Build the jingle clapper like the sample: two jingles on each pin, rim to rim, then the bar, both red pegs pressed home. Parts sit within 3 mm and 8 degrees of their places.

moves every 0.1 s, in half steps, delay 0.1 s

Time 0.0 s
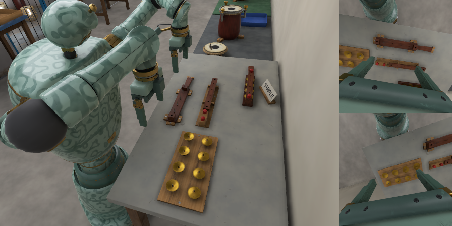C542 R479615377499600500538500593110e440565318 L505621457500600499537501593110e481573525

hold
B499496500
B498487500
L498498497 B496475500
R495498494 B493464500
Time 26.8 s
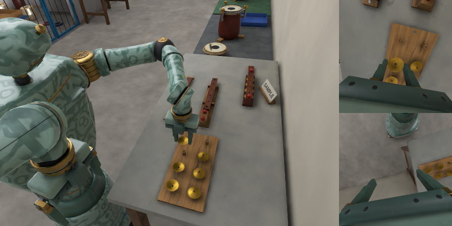C542 R444614311499600501538500593110e392569262 L503661389501600499595499469043e487603460

L497494609
L497498609
L496500608
L496500608
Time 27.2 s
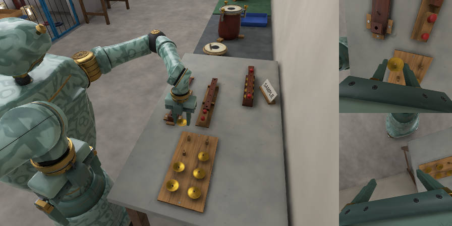C542 R444614311499600501538500593110e392570262 L503659411501600499595499468043e478604480

L497500609
L498500606503500500500
L496500608
L498500606
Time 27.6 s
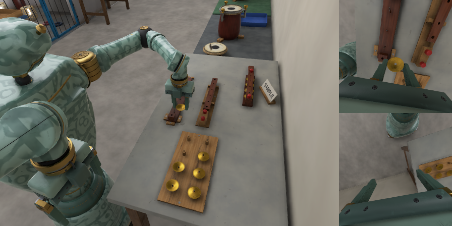C542 R444614311499600501538500593110e392570262 L503659434501600499595499468043e464605497

L498504606501500502500
L497510602
L497518584
L499522560
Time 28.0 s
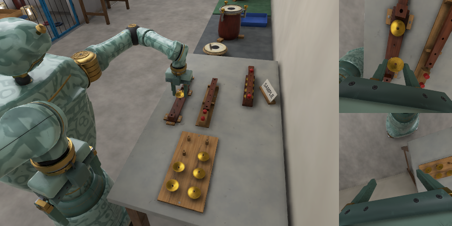C542 R444614311499600501538500593110e392570262 L502661457500600500595500468043e450606507

L499518531
L500512510
L500506500
hold
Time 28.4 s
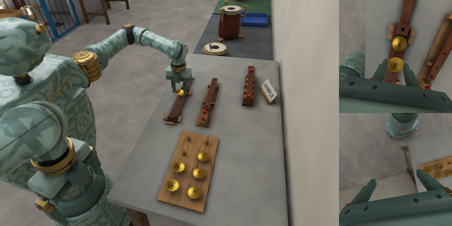C542 R444614311499600501538500593110e392569262 L502665465500600500595500468043e445606510

hold
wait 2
L500504500
L500510500
L498514501
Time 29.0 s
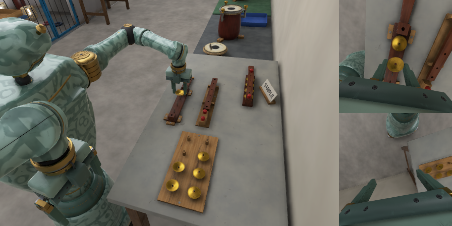C542 R444614311499600501538500593110e392569262 L502665465500600500595500468043e445606509

L498516501
L497520500
L499524498
L499526498
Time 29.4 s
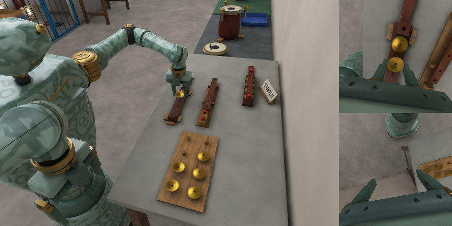C542 R444614311499600501538500593110e392569262 L502669465500600500595500468043e445607509

L500526500
L498518501
L498508501500500500512
hold
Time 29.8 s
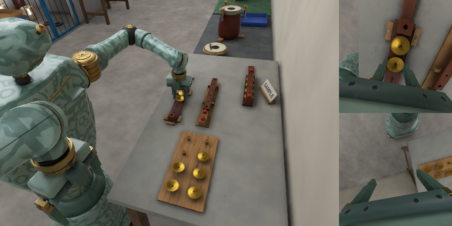C542 R444614311499600501538500593110e392569262 L502674465500600500595500468043e446607509

hold
hold
hold
hold
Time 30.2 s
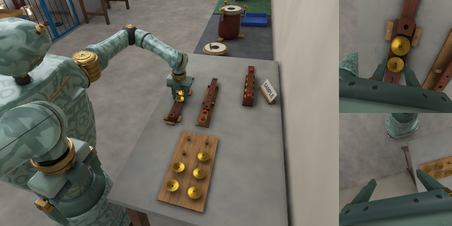C542 R444614311499600501538500593110e392569262 L502675465500600500595500468055e446607509

hold
hold
L500478500
L501456494
L506442475
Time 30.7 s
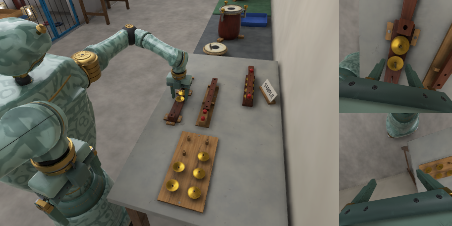C542 R444614311499600501538500593110e392569262 L502672465500600500595500468055e446607509

L510438451
L516452424
L521470404
L522486396e577490449
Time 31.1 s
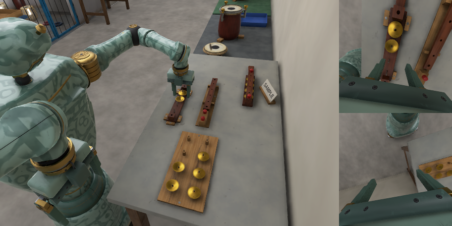C542 R444614311499600500538500593110e392569262 L505661452500600500595500468055e452606506

L522494393
L524496395499500498500
L522498393
L521500394
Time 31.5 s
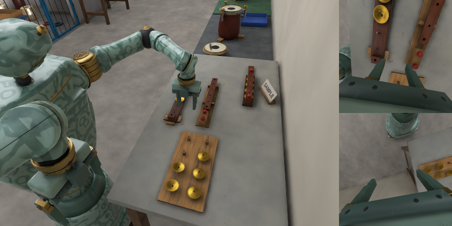C542 R444614311499600500538500593110e392570262 L510659430500600500595500468055e469604493

L522500393
L522500393
L522500393
L524504395
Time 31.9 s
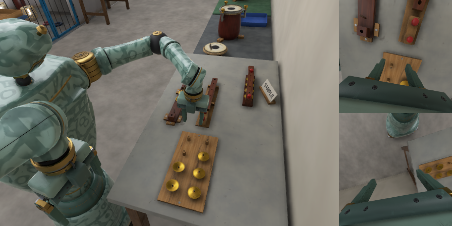C542 R444614311499600500538500593110e392570262 L514659406500600500595501468055e482603474

L524508395
L522520399
L520534405
L515546432
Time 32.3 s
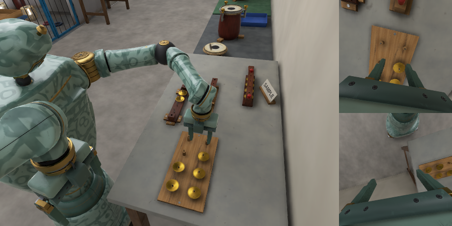C542 R444614311499600500538500593110e392570262 L519662384499600500595501468055e489604453

L509550463
L504542486
L500528497
L498516501
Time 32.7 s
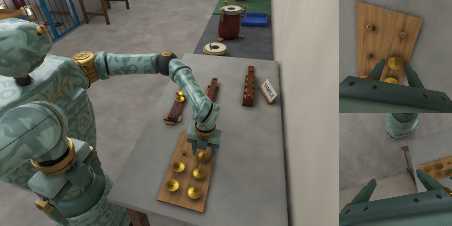C542 R444614311499600500538500593110e392570262 L521672376500600500595500468055e491610442

L498508501
hold
hold
hold
L500500500500500500481
